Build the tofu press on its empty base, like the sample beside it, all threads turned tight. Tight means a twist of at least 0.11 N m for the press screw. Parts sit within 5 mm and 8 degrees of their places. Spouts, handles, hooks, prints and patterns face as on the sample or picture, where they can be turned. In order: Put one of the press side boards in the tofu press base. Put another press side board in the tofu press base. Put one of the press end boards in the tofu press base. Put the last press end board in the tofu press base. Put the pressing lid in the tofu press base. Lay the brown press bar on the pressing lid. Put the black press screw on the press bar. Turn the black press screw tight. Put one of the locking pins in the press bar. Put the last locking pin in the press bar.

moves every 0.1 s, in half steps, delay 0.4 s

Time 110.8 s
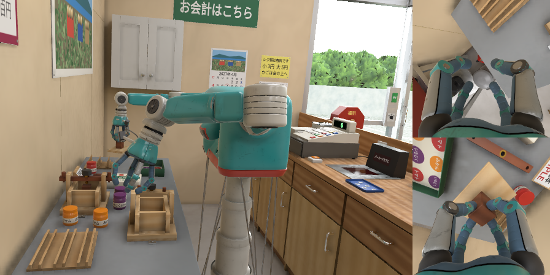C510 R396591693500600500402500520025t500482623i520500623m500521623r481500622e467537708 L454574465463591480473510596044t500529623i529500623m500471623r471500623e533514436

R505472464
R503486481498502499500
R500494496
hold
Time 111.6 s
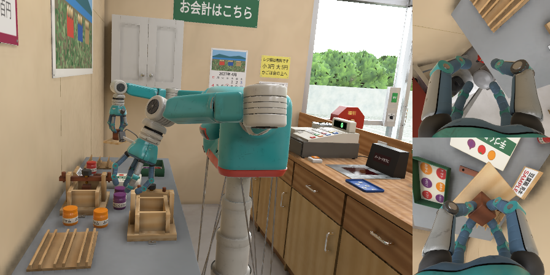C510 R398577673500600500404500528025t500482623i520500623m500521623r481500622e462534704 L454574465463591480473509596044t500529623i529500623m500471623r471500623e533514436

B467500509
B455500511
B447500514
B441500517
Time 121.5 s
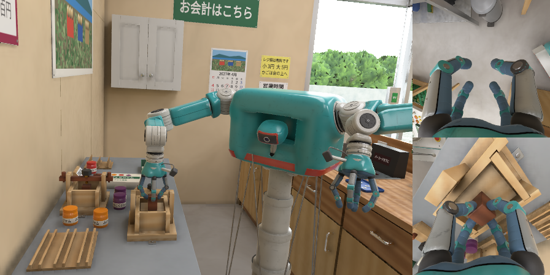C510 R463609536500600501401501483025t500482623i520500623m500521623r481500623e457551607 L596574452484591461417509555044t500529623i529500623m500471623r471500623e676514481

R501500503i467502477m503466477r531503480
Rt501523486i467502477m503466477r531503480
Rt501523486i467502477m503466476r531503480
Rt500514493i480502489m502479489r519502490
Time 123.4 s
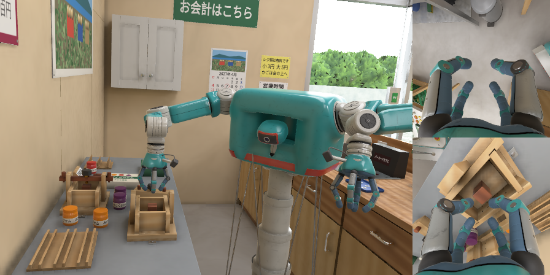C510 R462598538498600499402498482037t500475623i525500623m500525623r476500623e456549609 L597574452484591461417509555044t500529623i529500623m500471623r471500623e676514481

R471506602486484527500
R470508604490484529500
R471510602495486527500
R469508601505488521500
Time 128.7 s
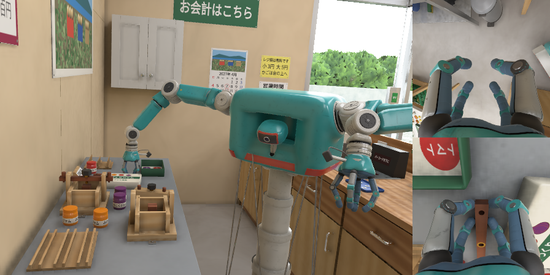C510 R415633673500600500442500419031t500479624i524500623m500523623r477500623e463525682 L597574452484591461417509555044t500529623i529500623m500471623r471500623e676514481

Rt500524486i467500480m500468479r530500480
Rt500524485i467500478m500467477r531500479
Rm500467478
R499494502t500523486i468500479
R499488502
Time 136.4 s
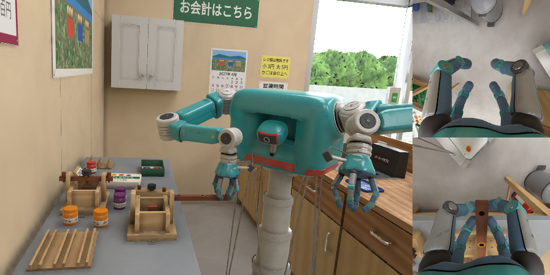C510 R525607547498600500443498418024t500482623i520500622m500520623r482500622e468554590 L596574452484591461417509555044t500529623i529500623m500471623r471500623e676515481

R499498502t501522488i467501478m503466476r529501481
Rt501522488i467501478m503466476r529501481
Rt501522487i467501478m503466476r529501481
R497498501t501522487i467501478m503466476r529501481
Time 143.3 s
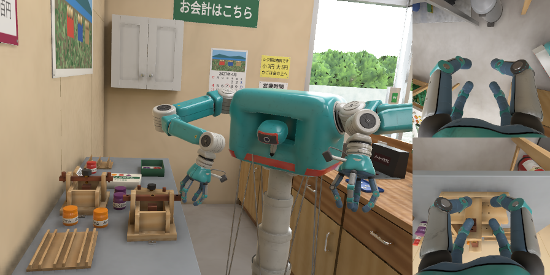C510 R494608536470595496446480418042t500472623i528500623m500528623r472500623e464546592 L596574452484591461417509555044t500529623i529500623m500471623r471500623e676514481

R500454504m500501500
R493436514496500496500
R483430529491502491500
R470448550486504488500
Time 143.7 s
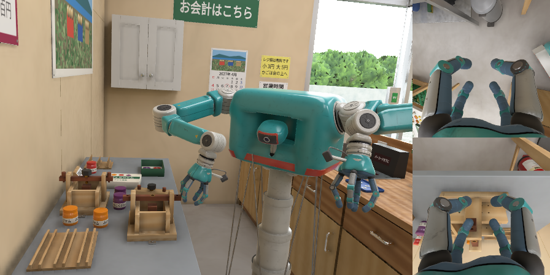C510 R495607536469595496446479418045t500470623i529500623m500529623r471500624e464546592 L596574452484591461417509555044t500529623i529500623m500471623r471500623e676514481

R461472568481504488500e449480606
R451498583480506490500
R446516589481506493500
R447524592487508495500
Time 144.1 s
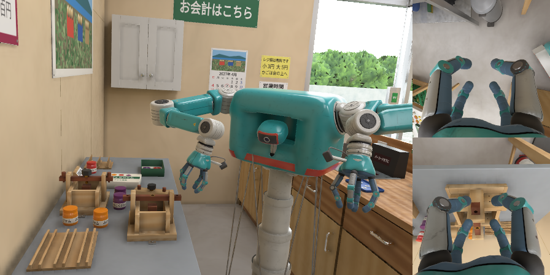C510 R493595539472596493445478419047t500470623i530500623m500530623r470500624e460540597 L597574452484591461417509555044t500529623i529500623m500471623r471500623e676514481

R446524589492510498500
R447524587497510501500
R447524587504510502500
R446524589509510500500
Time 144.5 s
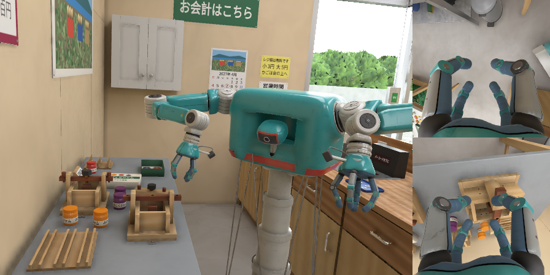C510 R483594555479596480440471425047t500470623i530500623m500530623r470500624e450538623 L596574452484591461417509555044t500529623i529500623m500471623r471500623e676514481

R444526588512510495500
R445526587515510488500
R445524587518510482500
R449520579517510479500
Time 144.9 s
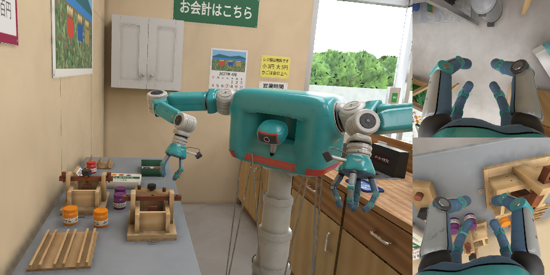C510 R471600575478595479434470431047t500470623i530500623m500530623r470500624e450534648 L596574452484591461417509555044t500529623i529500623m500471623r471500623e676514481

R455518567513508478500
R467514553510506480500
R478508536505504485500
R488502519
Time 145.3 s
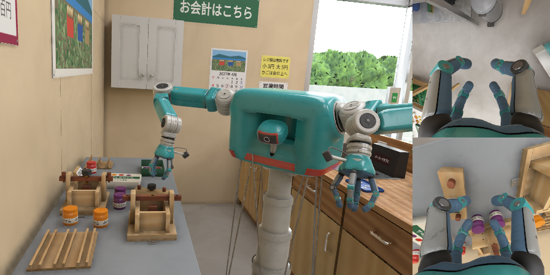C510 R459606594485598491427483434047t500470623i530500623m500530623r470500624e454527664 L596574452484591461417509555044t500529623i529500623m500471623r471500623e676514481

hold
hold
hold
R503514499503500499500
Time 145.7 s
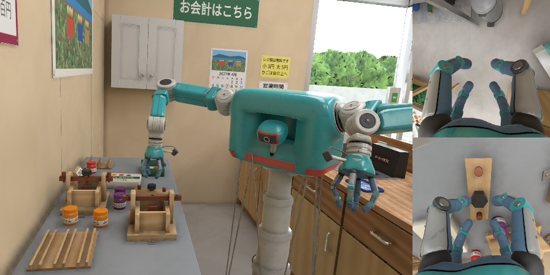C510 R452609605499600499423499436047t500470623i530500623m500530623r470500624e457523670 L596574452484591461417509555044t500529623i529500623m500471623r471500623e676514481

R503530499
R501538498e491520482
R500540500
R500534500
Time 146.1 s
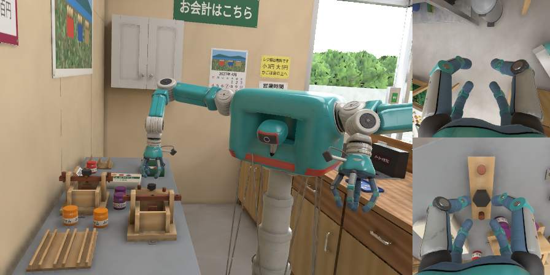C510 R452610606500600500423500437047t500470623i530500623m500530623r470500624e457522671 L597574452484591461417509555044t500529623i529500623m500471623r471500623e676514481

R501526503
R502512501
hold
hold
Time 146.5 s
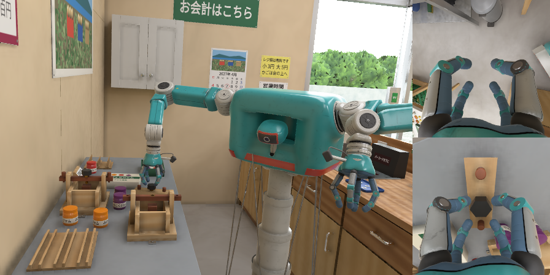C510 R452618606500600501423501437047t500470623i530500623m500530623r470500624e455527668 L597574452484591461417509555044t500529623i529500623m500471623r471500623e676514481

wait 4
R498498499
hold
R500496500
hold
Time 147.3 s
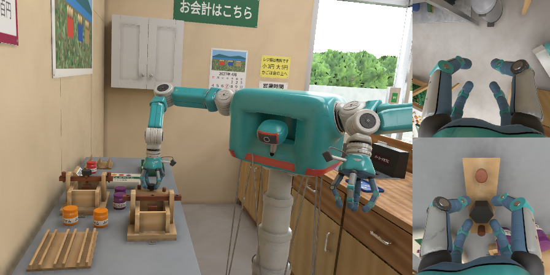C510 R452621606500600501423501437047t500470623i530500623m500530623r470500624e455529667 L596574452484591461417509555044t500529623i529500623m500471623r471500623e676514481

R502498501t500505500i495500500m500495500r506500500
R502500501
R502502501t500505500i495500500m500495500r506500500
Rt500505500i495500500m500495500r506500500
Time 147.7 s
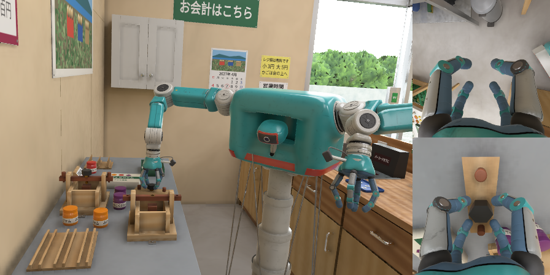C510 R452621606500600501423501437047t500470623i530500623m500530623r470500624e455529667 L596574452484591461417509555044t500529623i529500623m500471623r471500623e676514481

Rt500505500i495500500m500495500r506500500
Rt500505500i495500500m500495500r506500500
Rt500501500i499500500m500498500r503500499
Rt500510496i486500494m500485494r516500493
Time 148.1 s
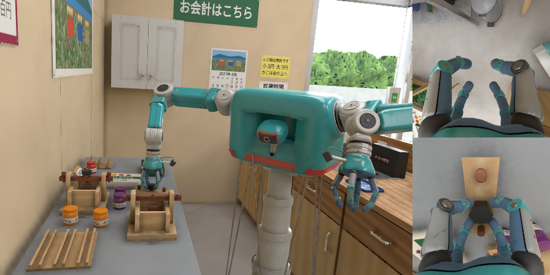C510 R452622606500600501423501437037t500475623i525500623m500525623r475500624e455529667 L596574452484591461417509555044t500529623i529500623m500471623r471500623e676514481

R501496503t500519490i474500485m500473485r527500484
R501494503t500524485i466500477m500466477r534500476
R500480500i467500479m500467478r533500477
R500462500m500468479
R500440500t500522487r532500478
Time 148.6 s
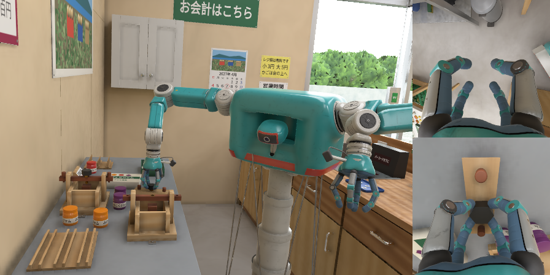C510 R452621606500600501423501437031t500478624i523500623m500522624r479500624e455529667 L596574452484591461417509555044t500529623i529500623m500471623r471500623e676514481

R502418501
R502408492500498500500
R505412476500494500500
R509426451500484500500
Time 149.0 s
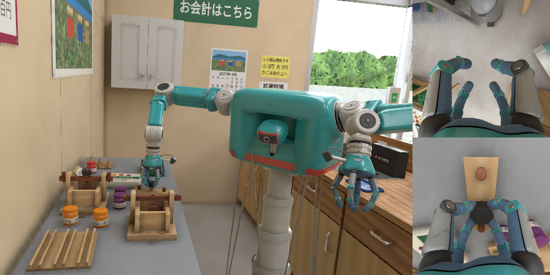C510 R452618606500600501423500437028t500480622i521500622m500521623r480500623e455527668 L596574452484591461417509555044t500529623i529500623m500471623r471500623e676514481

R511448425500476500500
R514462406500470500500
R516468398500468500500
R516468398500468500500
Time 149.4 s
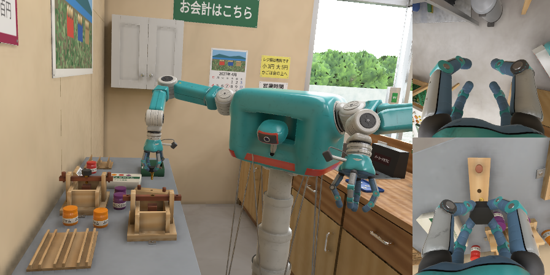C510 R452600603500600501424500435028t500480622i521500622m500521623r480500623e457519670 L597574452484591461417509555044t500529623i529500623m500471623r471500623e676514481

R516470398500466500500e480516402
R516470398500466500500e487508402
R516468398499466502500
R517470399499466502500
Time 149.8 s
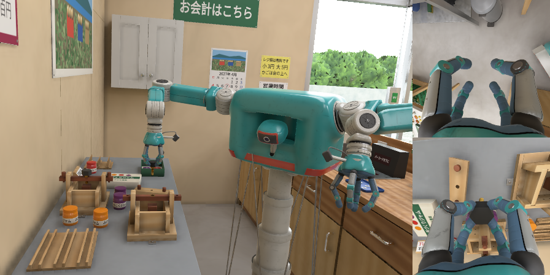C510 R455591585500600500440500420028t500480622i521500622m500521623r480500623e451524656 L596574452484591461417509555044t500529623i529500623m500471623r471500623e676514481

R517470399500468500500
R516488405500470500500
R514514415499472502500
R509544437499478502500
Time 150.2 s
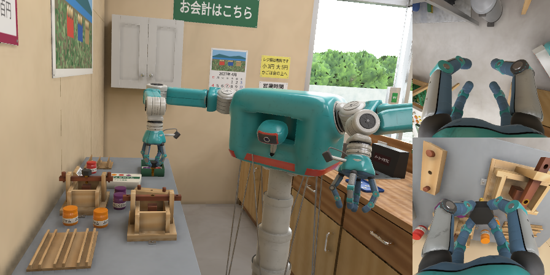C510 R458585562500600501462501408028t500480622i521500622m500521623r480500623e448527634 L596574452484591461417509555044t500529623i529500623m500471623r471500623e676515481

R506568462497488501500
R504564484498494499500
hold
R500492500
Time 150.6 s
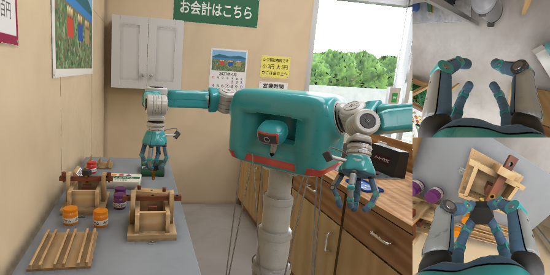C510 R461583541500600501484501401028t500480622i521500622m500521623r480500623e452529613 L597574452484591461417509555044t500529623i529500623m500471623r471500623e676514481

R500476500
R500468500
R503478504
hold
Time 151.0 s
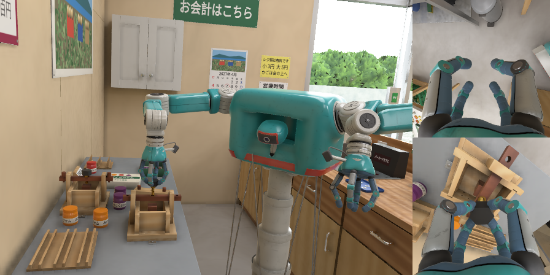C510 R462594536500600500491500400028t500480622i521500622m500521623r480500623e454535608 L597574452484591461417509555044t500529623i529500623m500471623r471500623e676514481

hold
hold
R498508499
R496520498499500497500
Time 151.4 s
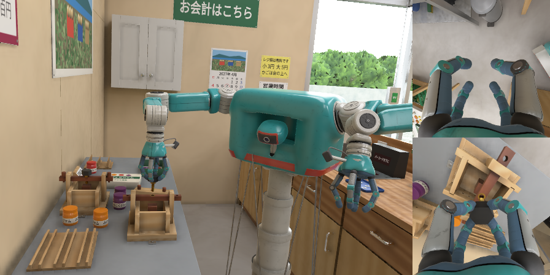C510 R462590536500600500491500400028t500480622i521500622m500521623r480500623e454533608 L597574452484591461417509555044t500529623i529500623m500471623r471500623e676514481

R498520499m501468478r532500479
R500512500
R502508501
R502506501
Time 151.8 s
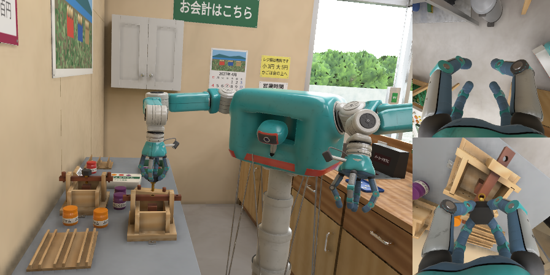C510 R462590536500600500490500400028t500480622i521500622m500521623r480500623e454533608 L596574452484591461417509555044t500529623i529500623m500471623r471500623e676514481

R502504501
hold
hold
hold
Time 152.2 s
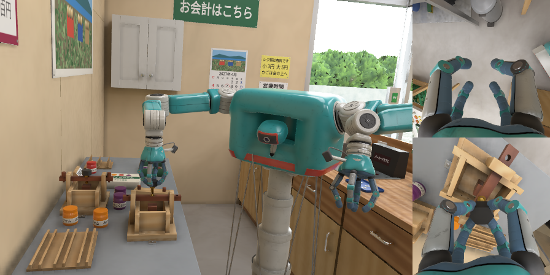C510 R462594535502600500490500400028t500480622i521500622m500521623r480500623e454536608 L596574452484591461417509555044t500529623i529500623m500471623r471500623e676514481

R501504503e499494502
R501510503499500502500
R500512500
R502514501500508500500
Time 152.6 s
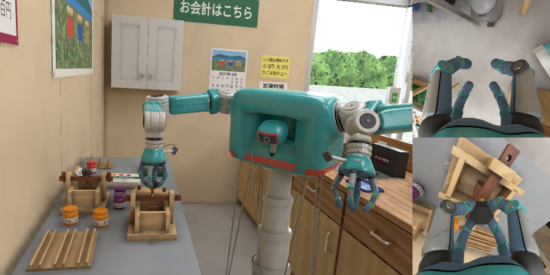C510 R462595535502600500490500400028t500480622i521500622m500521623r480500623e454536608 L596574452484591461417509555044t500529623i529500623m500471623r471500623e676514481

R502508501500544500500
R501500503500584500500
R502498501500604500500
R500498500498608499500
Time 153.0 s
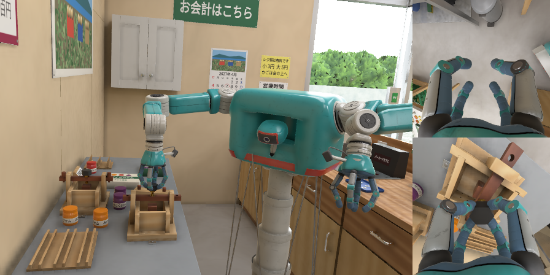C510 R462598535501600499490500401028t500480622i521500622m500521623r480500623e454536608 L596574452484591461417509555044t500529623i529500623m500471623r471500623e676514481

R500498500499608497500e500504504
R502498501499608497500m501468478
R502498501500610500500m501468478
R502498501498608499500m501468478
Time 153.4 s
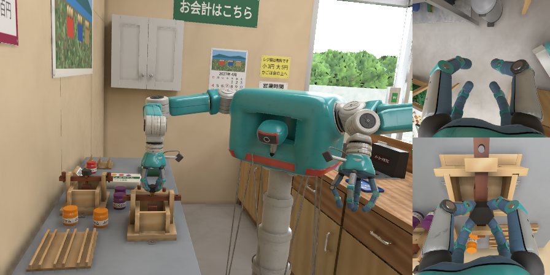C510 R462599536500600500434500425028t500480622i521500622m500521622r480500623e454538607 L596574452484591461417509555044t500529623i529500623m500471623r471500623e676514481

R502498501499608497500m501468478e500504500
R502498501499608497500m501468478
R500498500498608499500m501468478
R500498500498604499500m501468478
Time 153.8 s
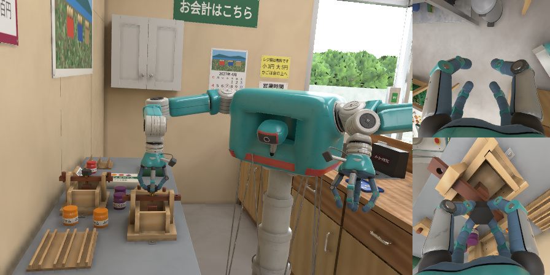C510 R462599536500600500400500496028t500480622i521500622m500521622r480500623e454539608 L596574452484591461417509555044t500529623i529500623m500471623r471500623e676514481

R502498501499586497500m501468478r532500480
R502498501501562498500m501468478e501500498
R500498500500534500500m501468478
Rm501468478
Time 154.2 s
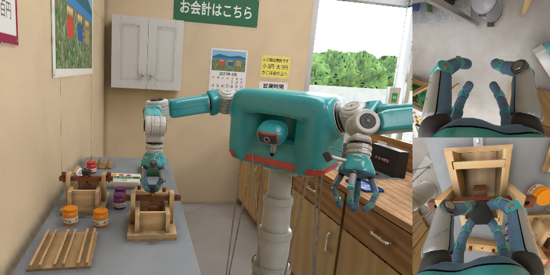C510 R462599535500600499427501569028t500480622i521500622m500521622r480500623e454541608 L596574452484591461417509555044t500529623i529500623m500471623r471500623e676515481

Rm501468478
Rm501468478
Rt500517491i474500486m501474485r525500486
R501498503500498500500t500506497i490500496m500490496r509500496
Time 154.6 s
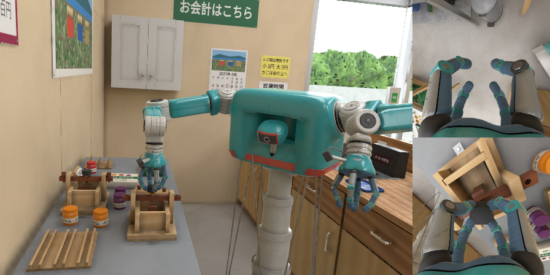C510 R462599535501600499459501591028t500480622i521500622m500521622r480500623e455541608 L597574452484591461417509555044t500529623i529500623m500471623r471500623e676514481

R501498503500496500500t500499500i501500500m500501500r499500500
R502498501500496500500t500498500i502500500m500502500r498500500
Rt500497500i503500500m500503500r498500500
Rt500497500i503500500m500503500r497500500
R501498503500492500500t500493500i507500500m500506500r492500500
R501498503500456500500t500495500i505500500r493500500
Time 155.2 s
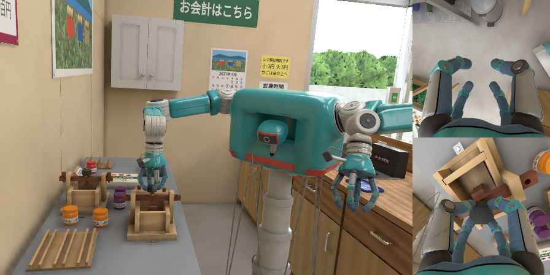C510 R462599536501600499457501590030t500478622i522500623m500522623r479500623e455541608 L596574452484591461417509555044t500529623i529500623m500471623r471500623e676514481

R499498502499416502500
R500496500499398502500
R502496501501394503500t500499500
R502496501501394503500m500501500e499488497
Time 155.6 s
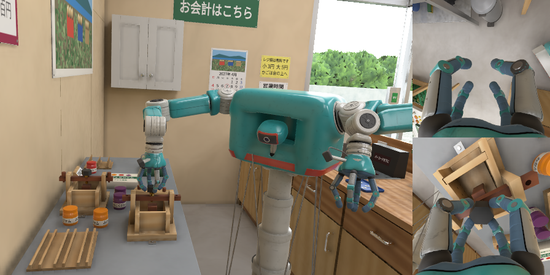C510 R462599536501600500454501589039t500474623i527500623m500526623r475500623e455541608 L596574452484591461417509555044t500529623i529500623m500471623r471500623e676514481

R502498501500392500500
R499498502500394500500
R499498502501394503500
R502496501501392503500
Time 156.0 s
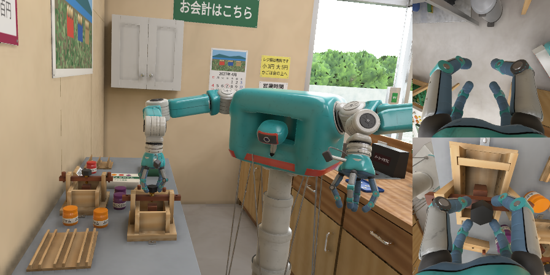C510 R462599536501600499408501540046t500471623i530500623m500530623r470500623e454541608 L596574452484591461417509555044t500529623i529500623m500471623r471500623e676514481

R502496501499392502500
R502496501500394500500e499490497
R499498502502396501500
R499496502501394503500
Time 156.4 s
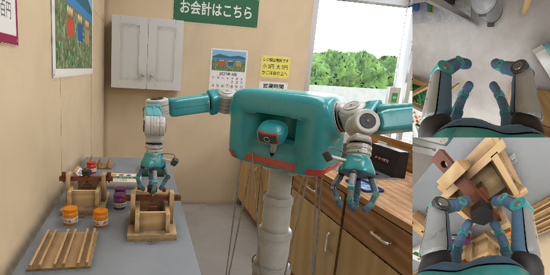C510 R462599536501600500407500462047t500470623i530500623m500530623r470500623e454539608 L596574452484591461417509555044t500529623i529500623m500471623r471500623e676514481

R501498503499394502500
R502498501499392502500
R502498501501394503500
R502496501501394503500e500490496
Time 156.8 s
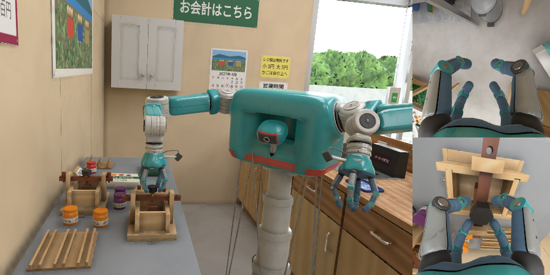C510 R462599535501600500463500407047t500470623i530500623m500530623r470500623e454537607 L596574452484591461417509555044t500529623i529500623m500471623r471500623e676514481

R500496500501392503500
R499496502500392500500
R501498503500392500500
R502498501499394502500
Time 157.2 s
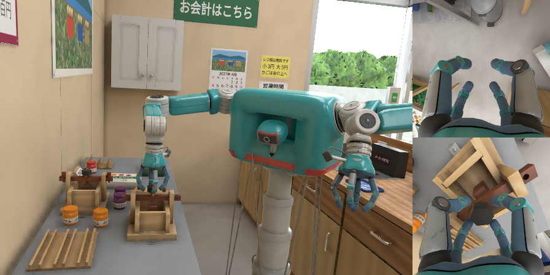C510 R462599536500600499540499408047t500470623i530500623m500530623r470500623e454537608 L596574452484591461417509555044t500529623i529500623m500471623r471500623e676514481

R502498501501394503500
R502498501501394503500e500492500
R502496501499394502500
R499496502499394502500
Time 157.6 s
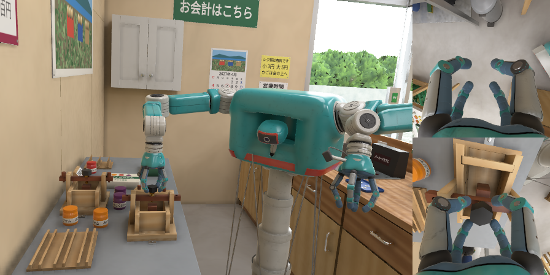C510 R462599536501600499594499465047t500470623i530500623m500530623r470500623e454536608 L596574452484591461417509555044t500529623i529500623m500471623r471500623e676514481

R501498503501392503500
R502498501501392503500
R502498501501398503500
R500496500500416500500
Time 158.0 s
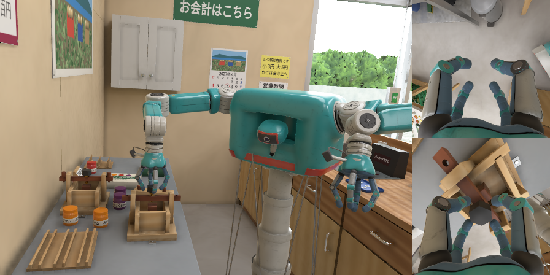C510 R462599536501600499591500542047t500470623i530500623m500530623r470500623e454535607 L596574452484591461417509555044t500529623i529500623m500471623r471500623e676514481

R500496500500440500500e500492496
R502498501500468500500
R502496501500488500500
R501496503
